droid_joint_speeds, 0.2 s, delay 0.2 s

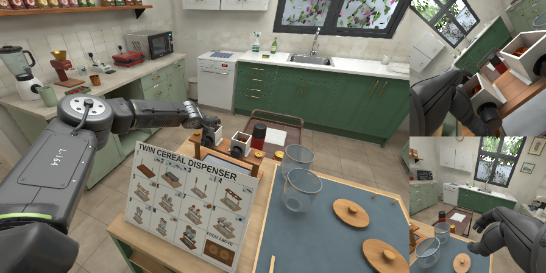R joints 74 67 -41 94 88 -69 35, 574 -331 453, 20 50 -84, 98 -8 19, 26, tips 12 20 104, 20 58 105, 5 59 106, -8 34 55, -18 32 50. L joints 99 40 -121 69 75 -26 41, 714 277 207, 20 -2 -98, -98 10 -20, 81, tips 13 26 94, 18 -109 90, 3 -105 96, -10 -106 92, -25 -101 75. Torso joints 851. Base. Head 25 36. Camera 134 36 657, 73 34 -59, 42 -91 0

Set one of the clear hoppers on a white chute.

[0.00, 0.00, 0.00, 0.00, 0.00, 0.00, 0.00, 0.36, 0.000, -0.076, 0.010, -0.005, 0.086, 0.010, -0.005, 0.065, 0.005, 0.000, 0.000, 0.089, 0.004, -0.015, 0.035, 0.00, 0.00, 0.00, 0.00, 0.00, 0.00, 0.00, 0.00, 0.000, 0.000, 0.000, 0.000, 0.015, 0.010, 0.000, 0.000, -0.005, 0.000, 0.000, 0.000, 0.000, 0.000, 0.000, 0.000, 0.000, 0.000, 0.00, 0.00, 0.00]
